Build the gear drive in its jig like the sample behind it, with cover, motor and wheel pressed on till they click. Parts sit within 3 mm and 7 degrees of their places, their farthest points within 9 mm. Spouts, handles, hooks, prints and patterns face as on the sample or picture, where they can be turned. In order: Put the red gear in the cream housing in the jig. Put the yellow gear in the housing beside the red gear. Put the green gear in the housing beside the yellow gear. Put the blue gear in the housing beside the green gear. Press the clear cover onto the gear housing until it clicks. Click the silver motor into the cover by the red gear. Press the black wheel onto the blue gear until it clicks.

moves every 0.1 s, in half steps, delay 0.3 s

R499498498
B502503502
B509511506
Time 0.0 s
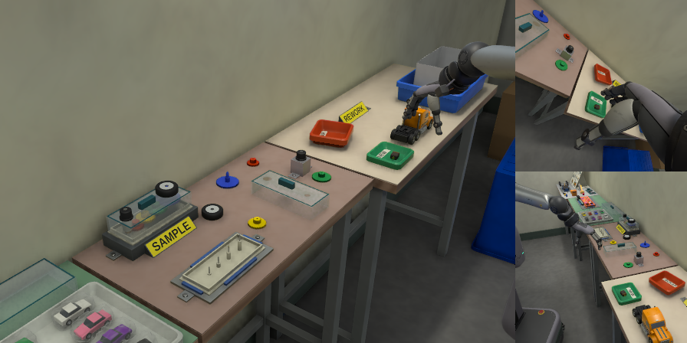C529 R594630539500600500449500586081t513490603i518589604m503590605r489590602e634576451

B517522512
B526533518
B532542523
B536547526
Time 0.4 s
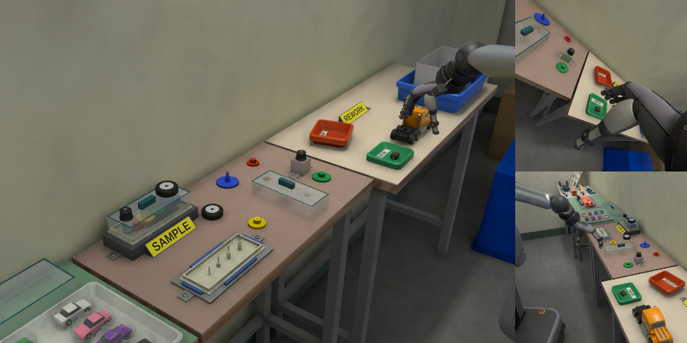C529 R584629539499600500447500585081t513490603i518589604m503590605r489590602e627576452

B537550527
R500500500 B537549527
B535546525
B530540522
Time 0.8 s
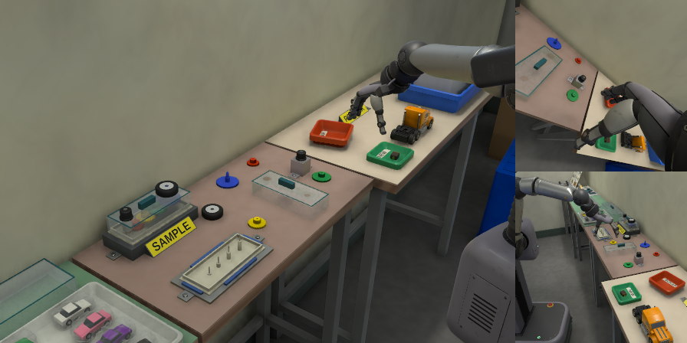C529 R553630538500600500441500581081t513490603i518589604m503590605r489590602e600576454

B524532518
B517522513
B509511506
hold
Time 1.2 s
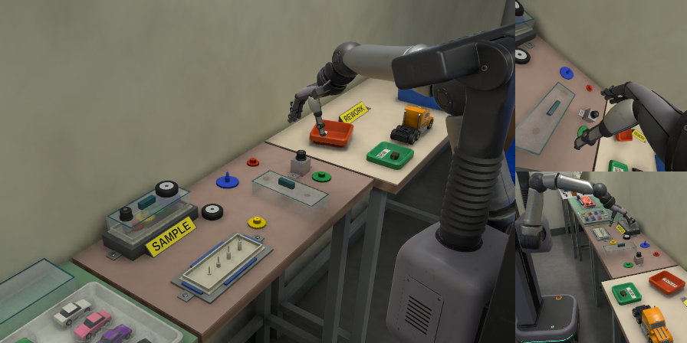C529 R522630535500600500436500577081t513490603i518589604m503590605r489590602e575576454

hold
hold
hold
hold
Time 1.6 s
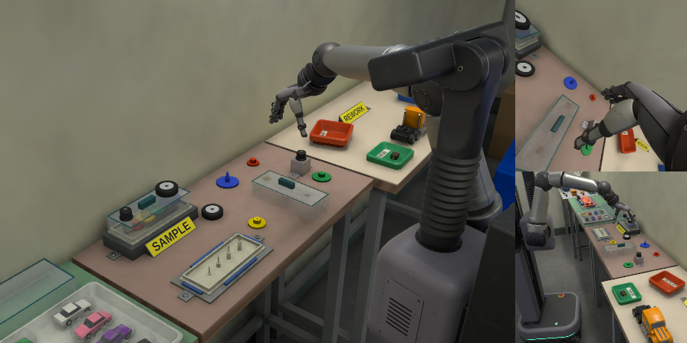C529 R518630534500600500435500576081t513490603i518589604m503590605r489590602e571576454

hold
hold
hold
Rr500497501
Ri501500500m501500500r500480499
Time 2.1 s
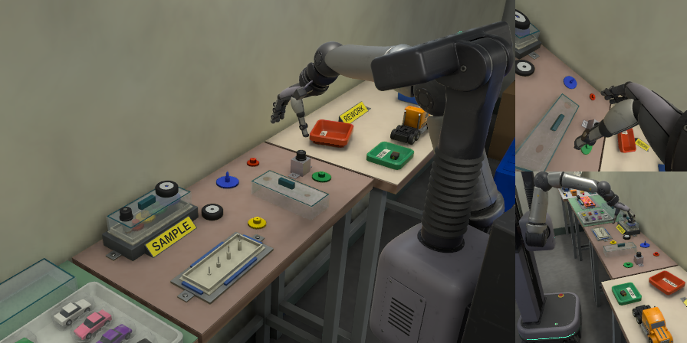C529 R518630534500600500435500576081t513490603i518589604m503590605r489590602e571576454

Ri502500500r501451484
Rm502500500r502449462
Rr502466457
hold
Rr501499489
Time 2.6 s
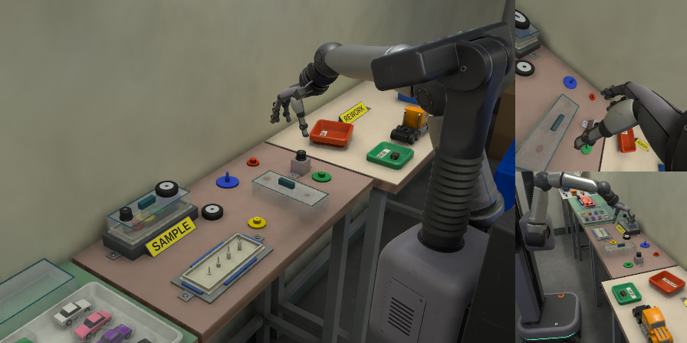C529 R518630534500600500435500576081t513490603i520589604m505590605r491537578e571576454

Rr500500495
R498500501t500505501i500492501m500494500r500501497
R493506511t500512501i500485501m500488500
R487514524m500488500
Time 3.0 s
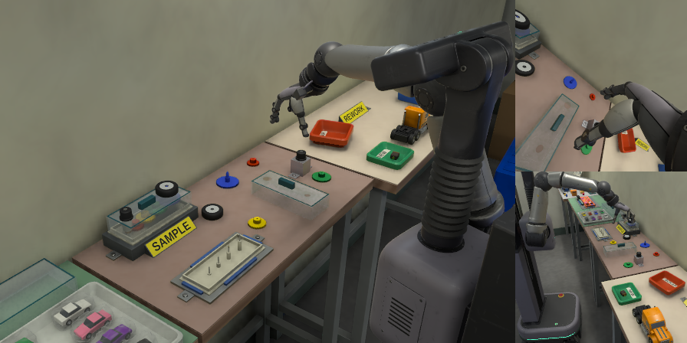C529 R518630534500600500435500576081t513490604i520587605m505588605r492533557e571576454

R479524542500496500500t500513500i500489500m500488500
R471534560500492500500t500512500i500489500m500488500
R461546580500488500500t500513500i500488500m500488500
R454556595500488500500t500513500i500488500m500488500
R450564603500488500500t500511500i500495500m500489500
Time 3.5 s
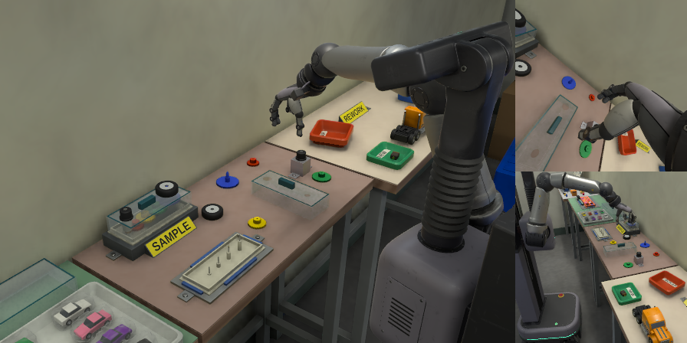C529 R516632538500600500434500575057t513504604i520572605m505575605r492534556e569578460

R449566606503488501500t500503500i500495500m500495500
R450570603503488501500t500503500i500498500m500496500
R451574601503488501500t500504499i500496499m500497499r500500499
R455580593500488500500t500499500i500499500m500499500
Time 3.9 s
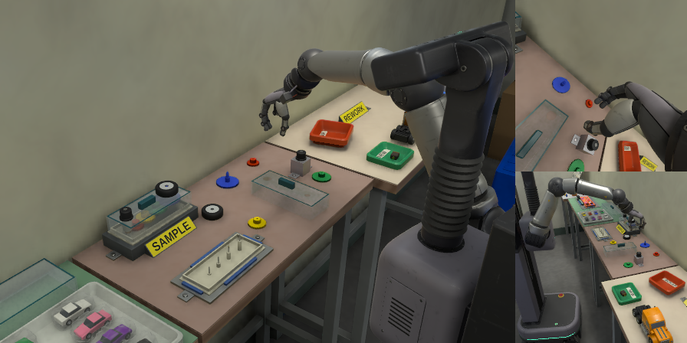C529 R507643556500600499429501570029t513518605i520560606m505560605r492534556e564587479

R463584579500488500500t500505499i500497499m500497499
R473584554503488501500t501516496i499492498m500492497r500500498
R484574531503488501500t500501500i500501500m500501500r500500501
R492558513503490501500m500503501r500500501
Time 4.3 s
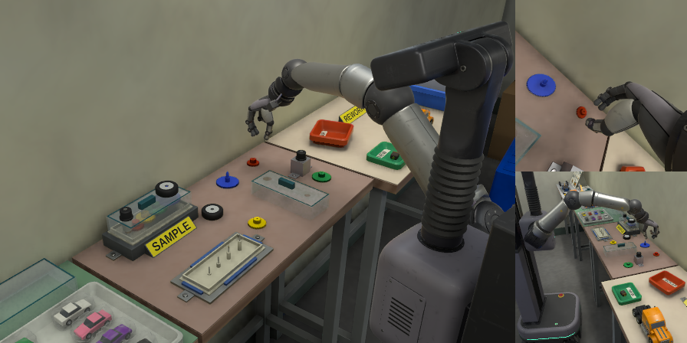C529 R500656571501600499424501565025t513520604i520557605m505558605r492534555e559605496

R497540503
R500522500501496502500
hold
hold
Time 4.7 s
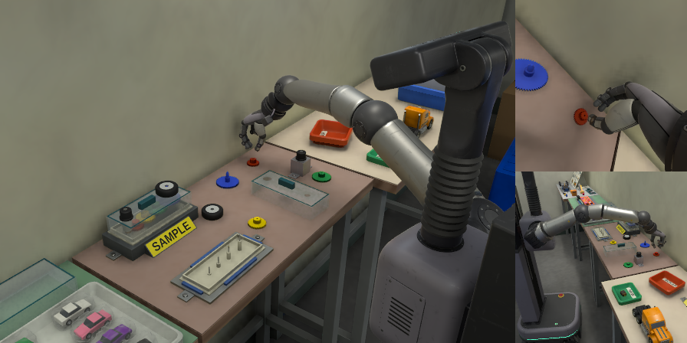C529 R498666576501600500421501561021t513523604i520557605m505557605r492534556e558614502

hold
hold
hold
hold
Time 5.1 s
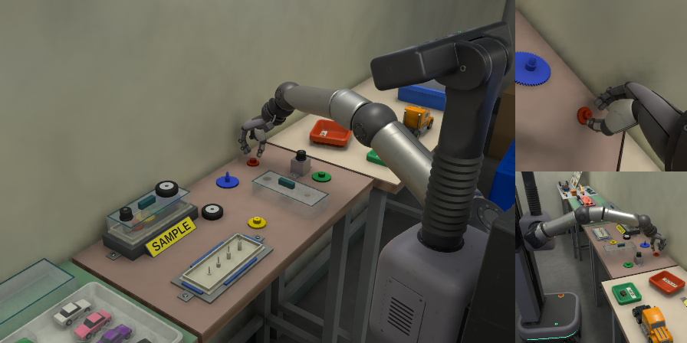C529 R498668576500600500420500560025t513521604i520558605m505558605r492534556e558615502

R501496496
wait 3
R499502498
R499510498
R499518498
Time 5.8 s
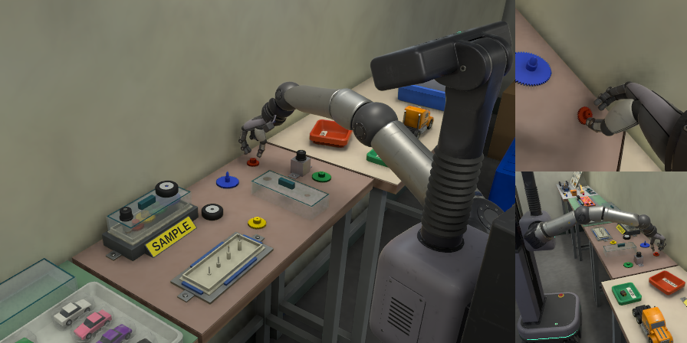C529 R498668575500600500420500560025t513521604i520558605m505558605r492534556e558614502

R499522498
R499520498
R499516498
hold
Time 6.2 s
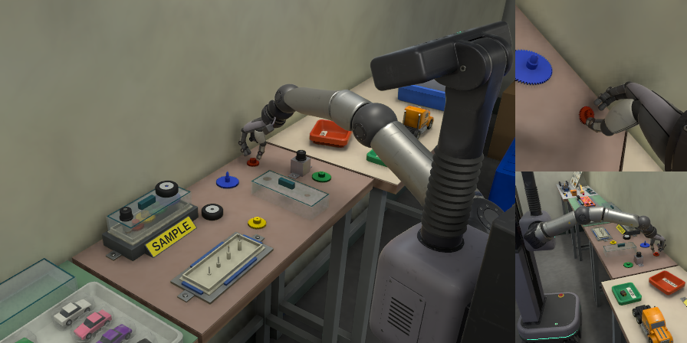C529 R498671576500600500420500560025t513521604i520558605m505558605r492534556e558615502

hold
hold
Rt500504500i500497500m500496500
Ri500496500m500495500
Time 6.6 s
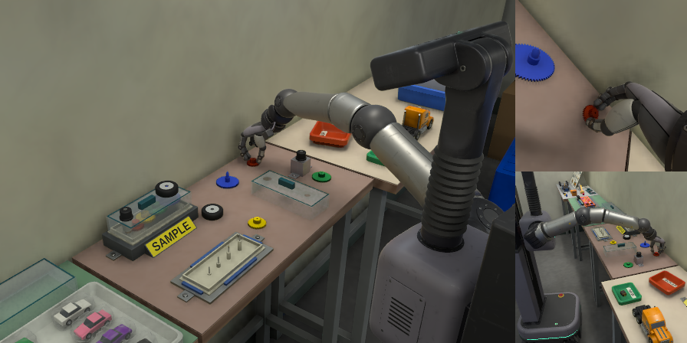C529 R498672576500600500420500560025t513521604i520558605m505558605r492534556e558616502

Rt500504500i500496500
Rt500504500i500496500m500495500
Ri500496500m500495500
Rt500503500i500496500m500495500
Rt500503500i500496500m500495500
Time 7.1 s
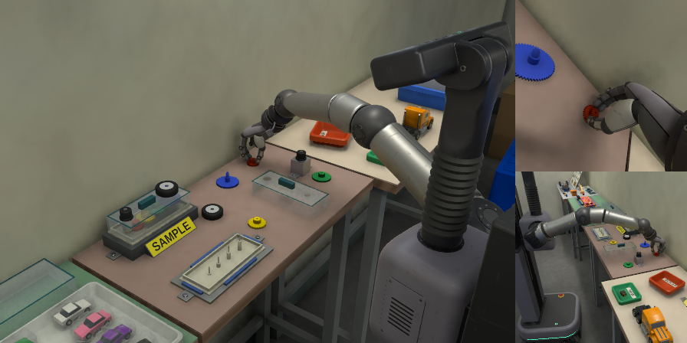C529 R498673576500600500420500560015t513525604i520554605m505553605r492534556e558616502

Rt500499500i500495500m500500499
Ri500495500m500501500
Rt500502500i500499500m500498500
Rt501509498i500499499m500495499r500500499
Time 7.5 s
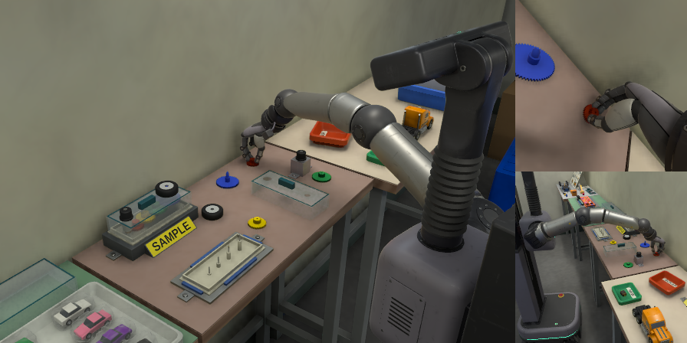C529 R498672576500600500420500560010t513527605i520550605m505549606r492534556e558616502

Rt501513496i499498498m500493497r500500497
Rt501510497m500495498
Rt501510497i499496498
Rm499495498r500500498
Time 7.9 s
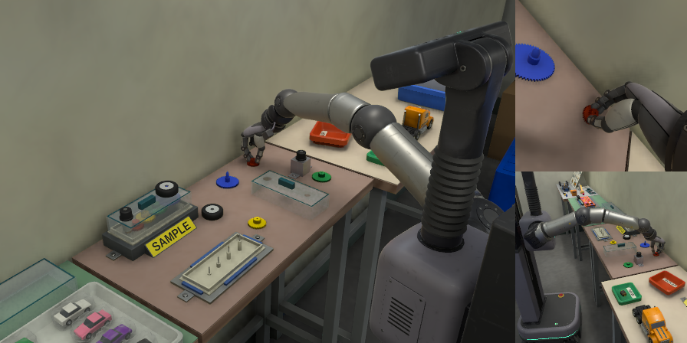C529 R498672576500600500420500560008t513527604i520548605m506548606r492534555e558616502

Rr500500498
Rm499494497r500500498
hold
Rt500510497i499495499r500500498
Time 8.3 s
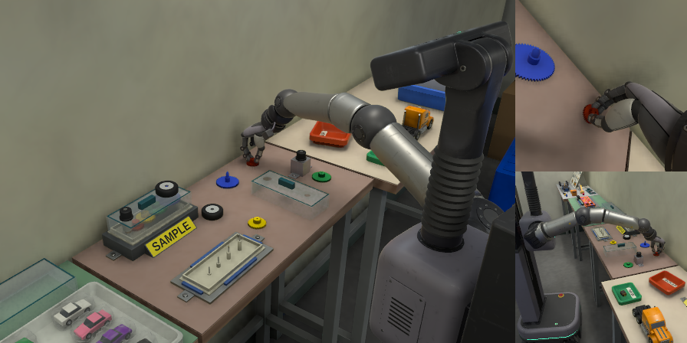C529 R498672576500600500420500560008t513528604i520549605m506548606r492534552e558616502

R501498497t500511497
Rr500501498e511498507
Rr500501498e520500514
Re528502518
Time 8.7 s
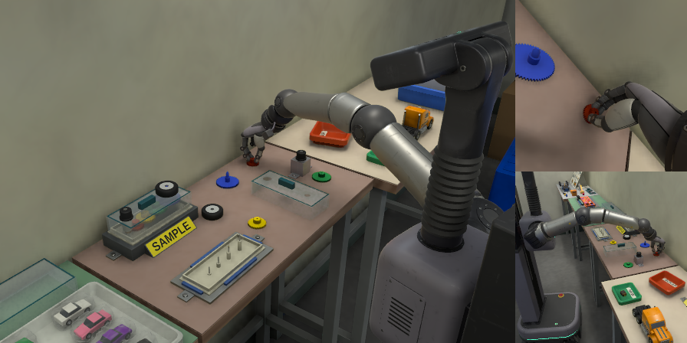C529 R498673576500600500420500560008t513528604i520548605m505548605r492534550e558616502

Rt500512496m500494497r500501499e531504521
Ri499494498r500501499e531506521
Re529510521
Re528512520
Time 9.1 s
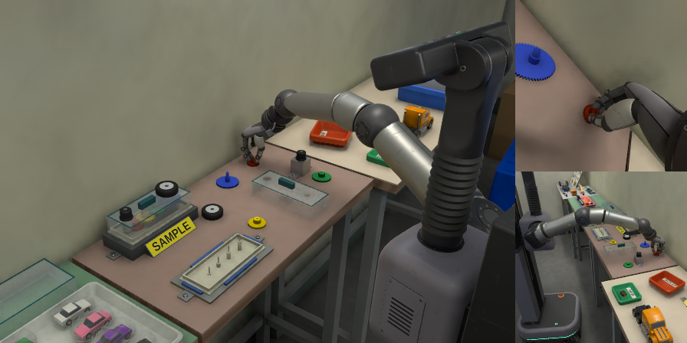C529 R498673576500600500420500560008t513528604i520548605m505548605r492535548e562616505

Rt501513496e526516520
Rm500493497e526518520
Re526522520
Rt501514495e525524521
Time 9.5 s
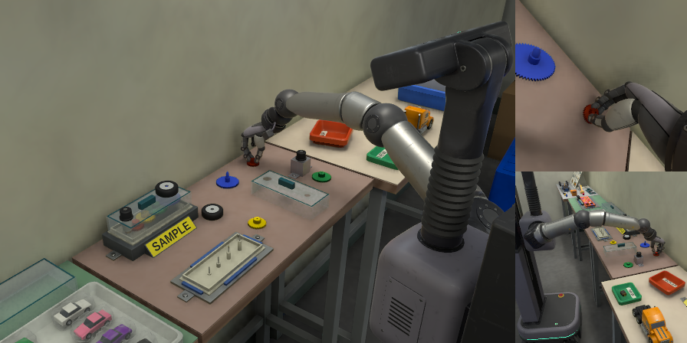C529 R498673575500600500420500560007t513528604i520548605m505548605r492536547e566618508

R499498498e522526520
Re521528518
Re519532517
Re516534515
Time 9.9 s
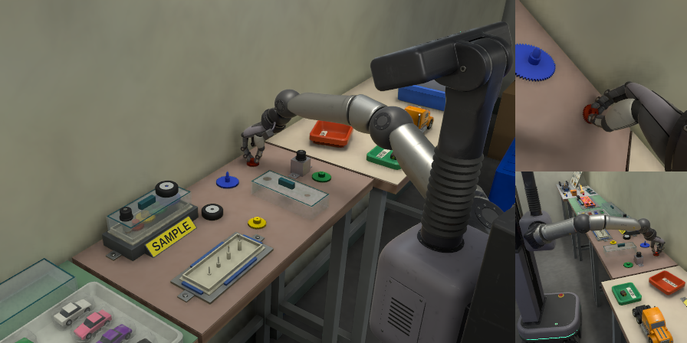C529 R498673575500600500420500560007t513528604i520548605m506548605r492536547e570621511

R501488497
R501476497
R498456490
R496440478e509474497
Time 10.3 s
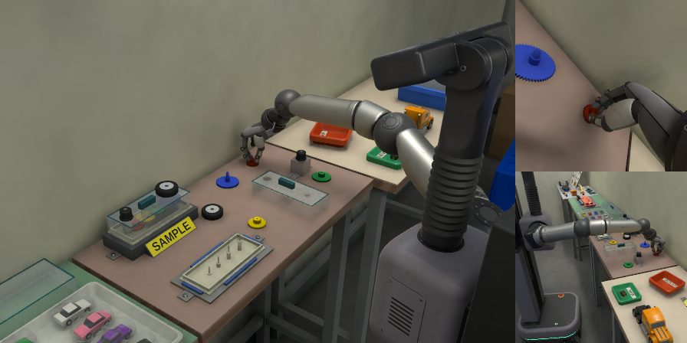C529 R498673575500600500420500560007t513528604i520548605m506548605r492536547e573626514

R489438447e526458497
R484444414e540444494
R480458386e545436490
R477472372e541438485
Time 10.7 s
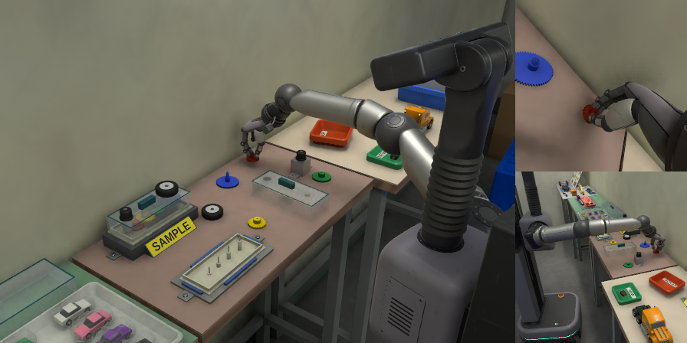C529 R497666574500600500420500560007t513528604i520548605m506548605r492536547e575622513

R476484364e529442481
R476492362499500498500e520448478
R476496362
R476496362
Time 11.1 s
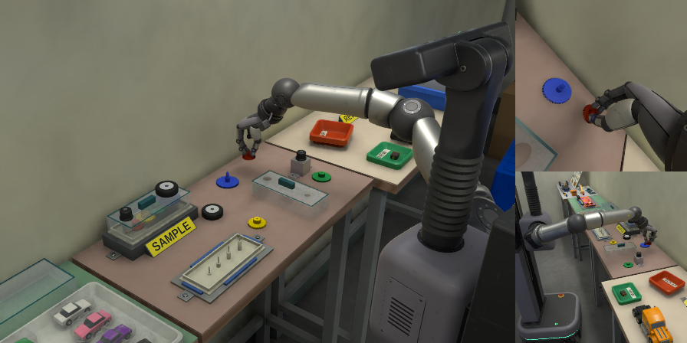C529 R494660557500600500420499560007t513528604i520548605m506548605r492536547e582612511

R476496362
R476496362
R476496362e478458463
R474498365e471462462
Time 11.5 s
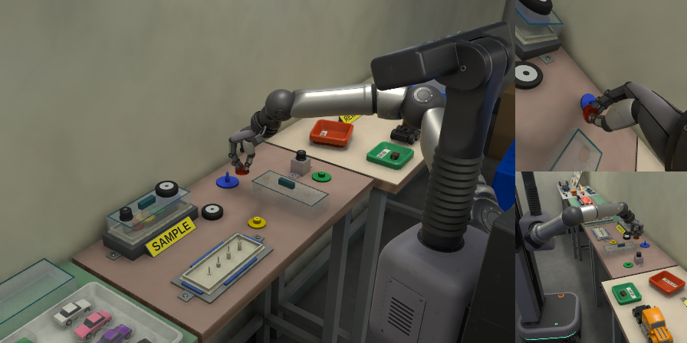C529 R490659535500600500420500560007t513528604i520548605m506548605r492536547e582604507

R474498365e466464459
R474496363e462464454
R476496362e458466449
R476498362e455470446
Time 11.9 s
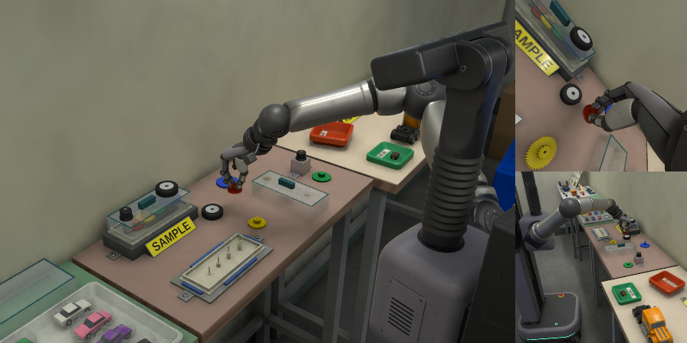C529 R486659513500600500420500560007t513528604i520548605m506548605r492536547e578597500

R476498364
R474500365
R475502367
R476506368e446486434
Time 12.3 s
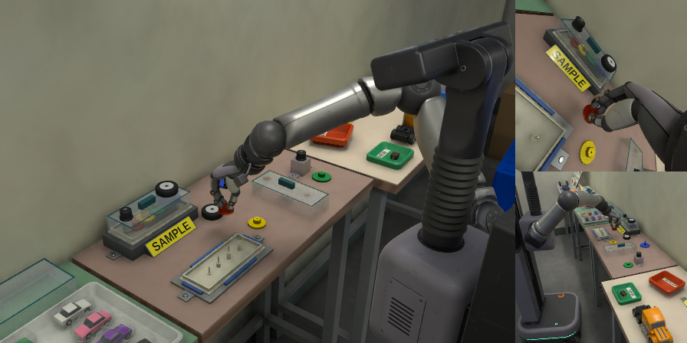C529 R482658488500600500420500560007t513528604i520548605m506548605r492536547e571592491

R479514384e449492442
R482522404e454500451
R489528436e466502465
R493530464
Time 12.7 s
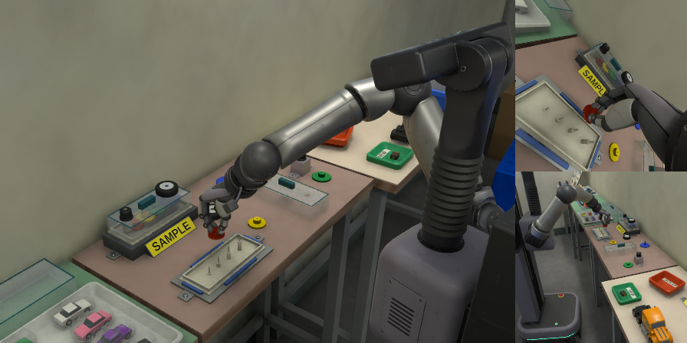C529 R478659467500600500420500560007t513528604i520548605m506548605r492536547e563589481

R499522485
R501514496
hold
hold
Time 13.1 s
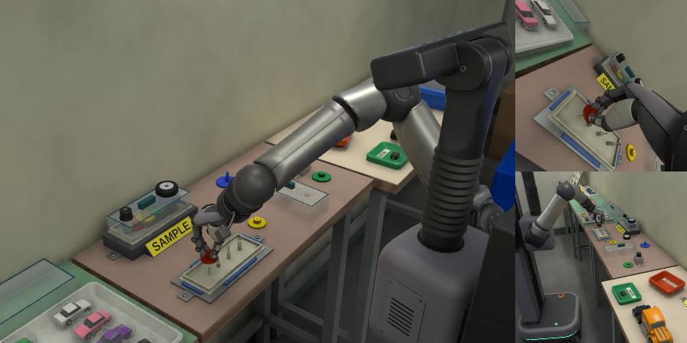C529 R476663459500600500420500560007t513528604i520548605m506548605r492536547e558589476

hold
hold
hold
hold
R498500501m499492496
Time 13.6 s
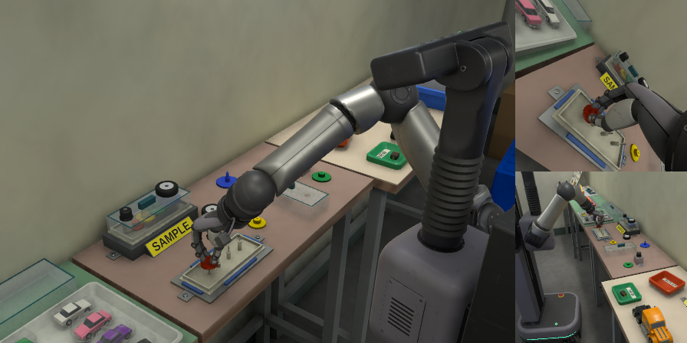C529 R476664459500600500420500560007t513528604i520548605m506548605r492536547e558589476

hold
Ri498493497
R500500500
hold
Rt502513496i499494498
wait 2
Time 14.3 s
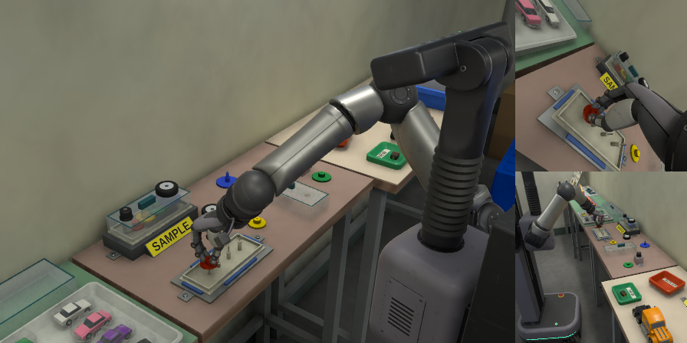C529 R476664459500600500420500560007t513528604i519548605m506548605r492536547e557590476

R501500497
R501502497
R501506497
R500508500
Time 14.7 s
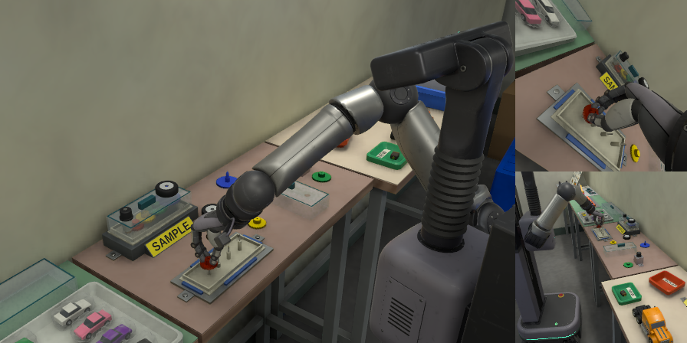C529 R476664459500600500420500560007t514528604i520548605m506548605r492536547e557590476

R500510500
R500510500
R500512500
R500514500
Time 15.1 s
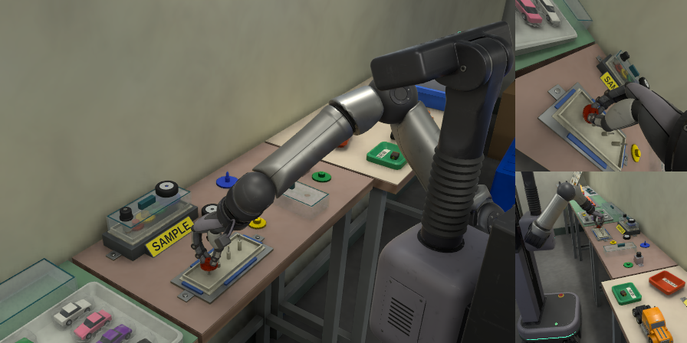C529 R476666459500600500420500560007t514528604i520548605m506548605r492536547e557590476

R500514500t500513496m499493497
R500514500
R499512498
R499508498
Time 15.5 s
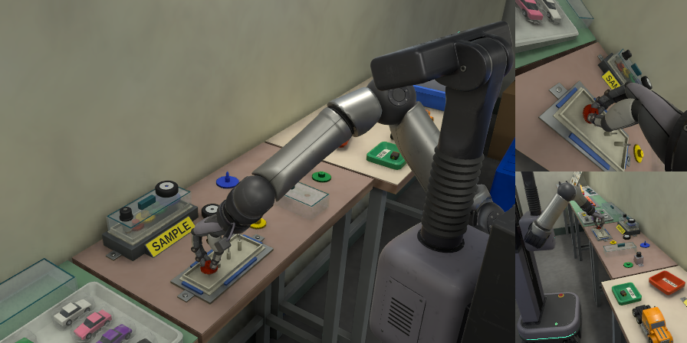C529 R476668459500600500420500560007t514528604i520548605m506548605r492536547e556590476

hold
hold
hold
Rt499508497i499496498m500495498
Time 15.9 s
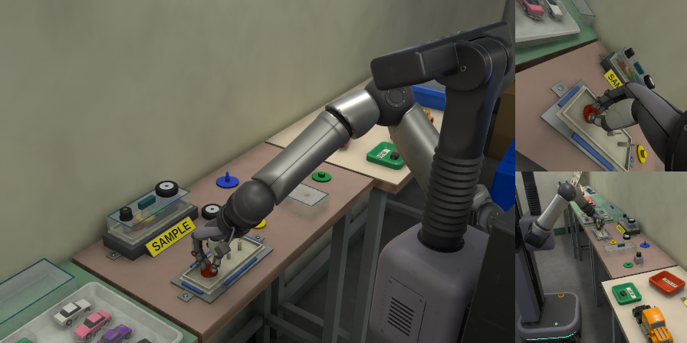C529 R476670459500600500420500560007t514528604i520548605m505548605r492536547e556591475

Rt500502500i500499500m500499500
Rt500499500i500501500m500501500
R500498500t500498500i500503500m500503500
Rt500497500i500504500m500504500
Rt500495500i500506500m500507500r500500501
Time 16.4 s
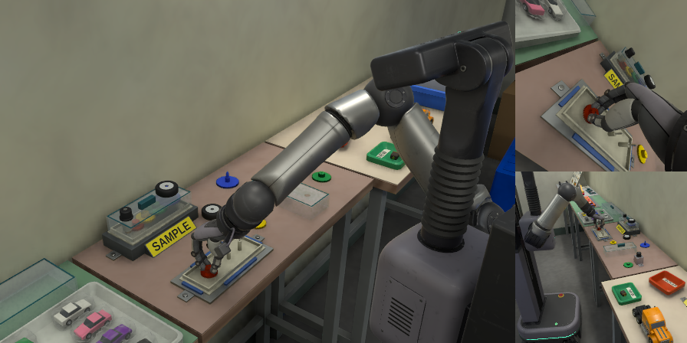C529 R476670459500600500420500560009t513527605i520549605m505548606r492536547e555591475

Ri500505500m500506500r500499504
Rt500498500i500504500r500498505
Rr500498506
Rt499500500
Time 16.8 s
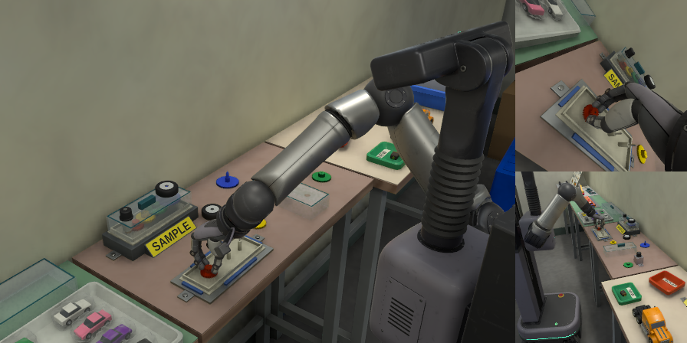C529 R476669459500600500420500560020t513522605i520555605m505555606r492536548e556590475

Rr500500503
Rr500500502
hold
hold
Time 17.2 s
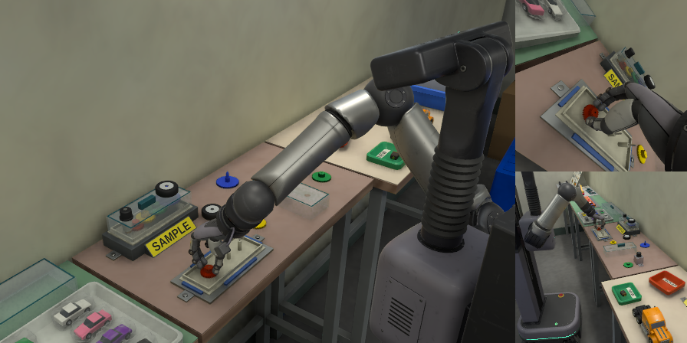C529 R476669459500600500420500560022t513522605i520557605m505557606r492534554e556590475

R499486498t500499500i500501500m500502500
R500470500
R505450509i500501500e524490515
R513440525e539488524
R531444557e556488543
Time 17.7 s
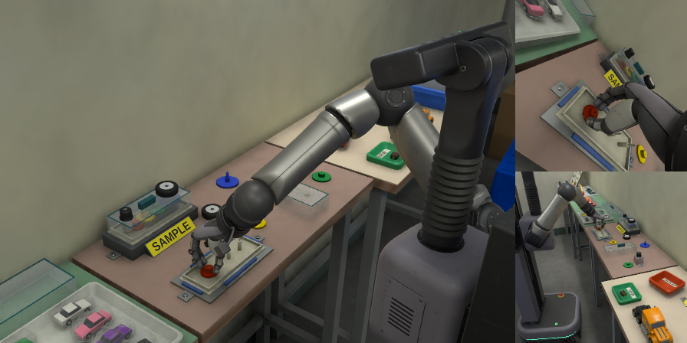C529 R476667459500600500420500560024t512521605i520557605m505558606r492534555e556590475

R547458587e574490556
R558474609e584496567
R563488620e587504569
R566498623e588512568
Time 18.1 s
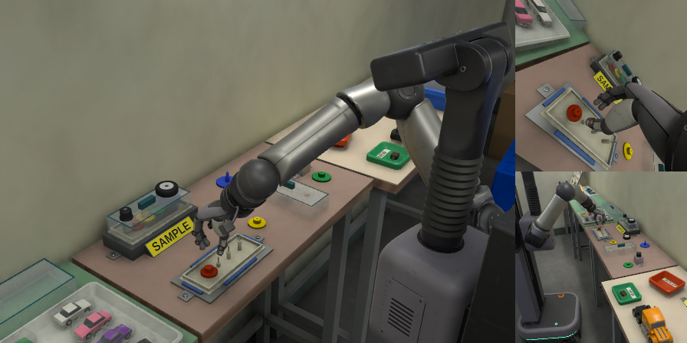C529 R480659466500600500420500560025t512521605i520558605m505558606r492534555e564588481

R566506623e587520564
R564514619e583526559
R560520612
R549532593
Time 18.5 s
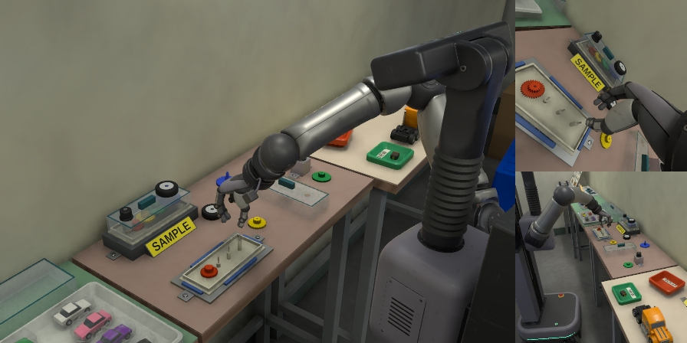C529 R491658489500600500420500560025t512521605i520558605m505559606r492534555e578589492

R536542570
R521544539
R511538517
R504524505
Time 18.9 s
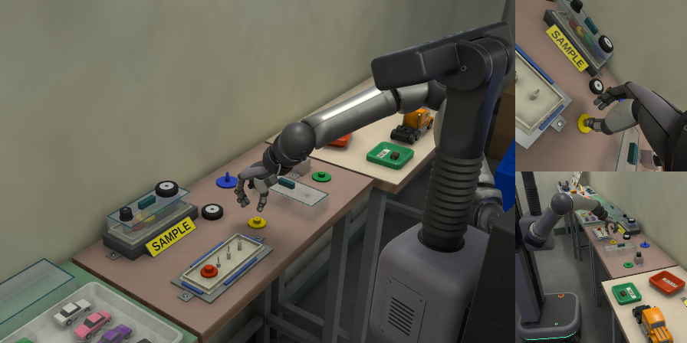C529 R499662503500600500420500560025t512521605i520558605m505559606r492534555e588594500

hold
hold
hold
hold
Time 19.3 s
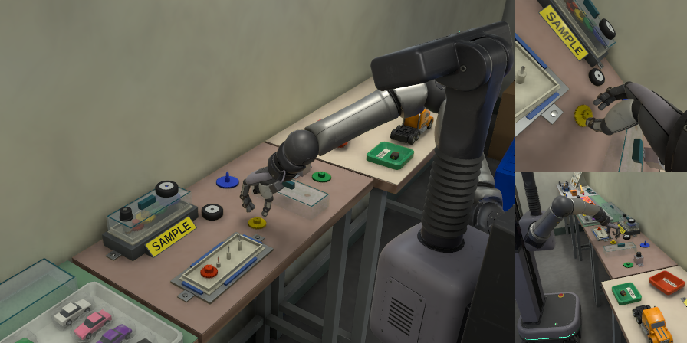C529 R500667505500600500420500560025t512521605i520558605m505559606r492534555e589595501

R499506496
R497512497
R499520496
R499524498
R499522498
R499518498
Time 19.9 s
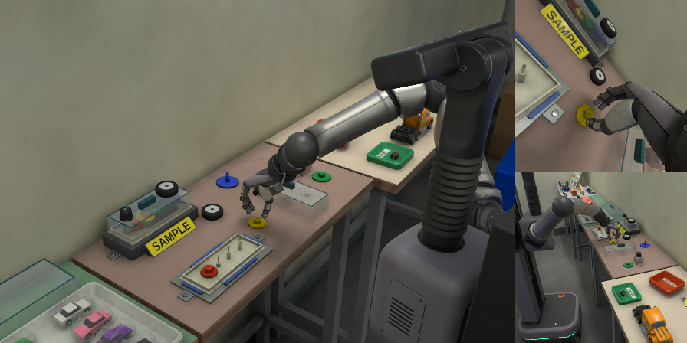C529 R500669505500600500420500560025t512521605i520558605m505559606r492534555e588596501

Re498508507
hold
hold
Rt500505500i500496500m500495500
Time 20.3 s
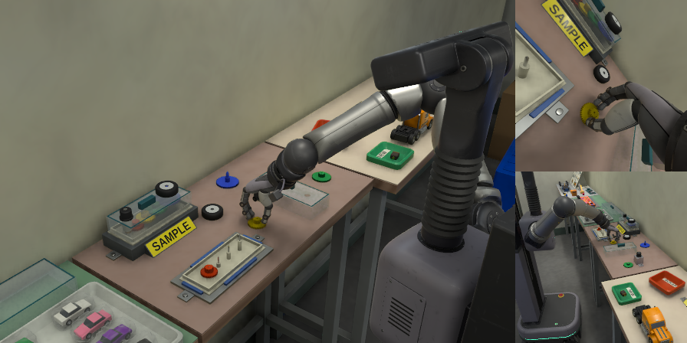C529 R500672505500600500420500560025t512521605i520558605m505559606r492534555e586596501

Rt500506500i500495500m500494500
Rt500506500i500495500m500494500
Rt500505500i500495500m500494500
Rt500505500i500495500m500494500
